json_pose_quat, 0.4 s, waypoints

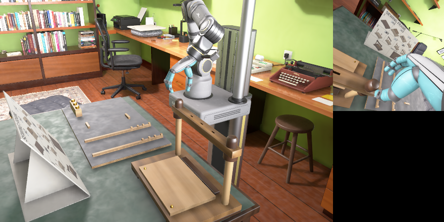R 359 302 295, 0 0 -100, 94 -35 0, 45, tips 12 11 104, 20 68 105, 6 68 105. Base. Camera 830 1055 620, -44 -79 -42, -87 49 0
{"arm": {"position": [0.359, 0.302, 0.295], "rotation": [0.001, -0.823, -0.568, -0.001], "gripper": 0.045, "thumb": [0.012, 0.011, 0.104], "index": [0.020, 0.068, 0.105], "middle": [0.006, 0.068, 0.105]}, "base": [0.000, 0.000, 0.000]}

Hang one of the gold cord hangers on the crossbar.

{"arm": {"position": [0.386, 0.237, 0.291], "rotation": [0.004, -0.829, -0.559, -0.004], "gripper": 0.034, "thumb": [0.012, 0.017, 0.104], "index": [0.020, 0.063, 0.105], "middle": [0.005, 0.062, 0.105]}}
